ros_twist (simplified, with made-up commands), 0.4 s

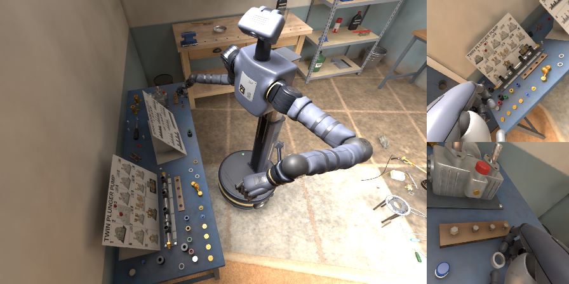R 271 -637 796, 12 4 -99, 50 -87 2, 18, tips 17 24 106, 17 70 108, 6 44 74, -10 40 66, -21 39 60. L 420 461 1153, 0 0 -100, -88 48 0, 23, tips 17 -21 106, 16 -73 108, 6 -44 74, -10 -40 66, -21 -39 60. Base. Camera 685 697 1860, -29 -57 -77, -87 49 -4

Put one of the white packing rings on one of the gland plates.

right_twist: {linear: {x: 0.001, y: -0.001, z: 0.001}, angular: {x: 0.00, y: 0.02, z: 0.00}}
right_gripper: {position: 0.008}
right_thumb: {thumb_x: 0.000, thumb_y: 0.017, thumb_z: -0.005}
right_index: {index_x: 0.001, index_y: -0.014, index_z: -0.006}
right_middle: {middle_x: 0.000, middle_y: -0.001, middle_z: -0.008}
right_ring: {ring_x: -0.001, ring_y: 0.000, ring_z: -0.008}
right_little: {little_x: 0.000, little_y: 0.001, little_z: -0.006}
left_twist: {linear: {x: 0.000, y: 0.000, z: 0.000}, angular: {x: 0.00, y: 0.00, z: 0.00}}
left_gripper: {position: 0.023}
left_thumb: {thumb_x: 0.000, thumb_y: 0.000, thumb_z: 0.000}
left_index: {index_x: 0.000, index_y: 0.000, index_z: 0.000}
left_middle: {middle_x: 0.000, middle_y: 0.000, middle_z: 0.000}
left_ring: {ring_x: 0.000, ring_y: 0.000, ring_z: 0.000}
left_little: {little_x: 0.000, little_y: 0.000, little_z: 0.000}
cmd_vel: {linear: {x: 0.000, y: 0.000}, angular: {z: 0.000}}
